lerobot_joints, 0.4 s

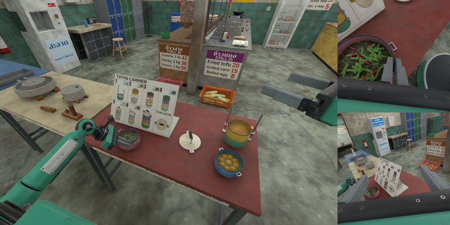R joints 45 32 -9 137 -115 69 16, 509 -124 484, 63 78 -7, 78 -63 -1, 110. L joints -3 46 8 107 -94 75 -55, 511 376 59, 35 -65 -68, -88 -48 0, 5. Torso joints 592. Base. Camera 135 29 644, 73 25 -63, 32 -95 0
{"right_j1.pos": 45.2, "right_j2.pos": 32.0, "right_j3.pos": -9.3, "right_j4.pos": 136.8, "right_j5.pos": -115.1, "right_j6.pos": 68.8, "right_j7.pos": 15.6, "right_grip.pos": 100, "left_j1.pos": -3.2, "left_j2.pos": 46.2, "left_j3.pos": 7.7, "left_j4.pos": 107.0, "left_j5.pos": -94.0, "left_j6.pos": 75.3, "left_j7.pos": -54.6, "left_grip.pos": 5, "t1.pos": 592.0, "forward.pos": 0.0, "left.pos": 0.0, "turn_left.pos": 0.0}

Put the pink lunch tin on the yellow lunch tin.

{"right_j1.pos": 45.1, "right_j2.pos": 32.1, "right_j3.pos": -9.3, "right_j4.pos": 136.8, "right_j5.pos": -115.1, "right_j6.pos": 68.7, "right_j7.pos": 15.6, "right_grip.pos": 100, "left_j1.pos": -2.1, "left_j2.pos": 48.5, "left_j3.pos": 9.2, "left_j4.pos": 109.7, "left_j5.pos": -92.2, "left_j6.pos": 76.8, "left_j7.pos": -51.0, "left_grip.pos": 0, "t1.pos": 592.1, "forward.pos": 0.0, "left.pos": 0.0, "turn_left.pos": 0.0}
